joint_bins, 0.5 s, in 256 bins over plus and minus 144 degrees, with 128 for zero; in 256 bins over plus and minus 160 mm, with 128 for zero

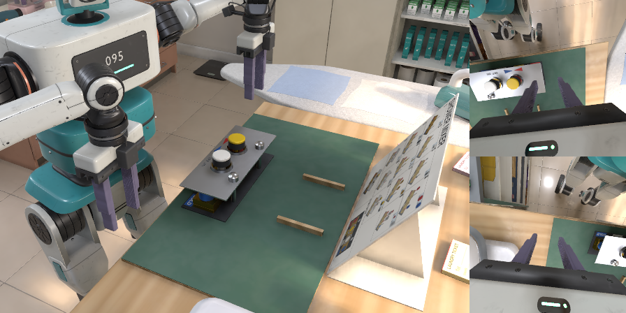R joints 101 52 -84 120 -76 100 -122, 374 -204 173, 0 0 -100, -21 98 0, 56. L joints 128 82 -103 133 111 -104 65, 292 326 189, 0 0 -100, -21 98 0, 54. Torso joints 389. Base. Camera 944 -594 762, -50 65 -57, 79 62 0

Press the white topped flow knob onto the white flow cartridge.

done
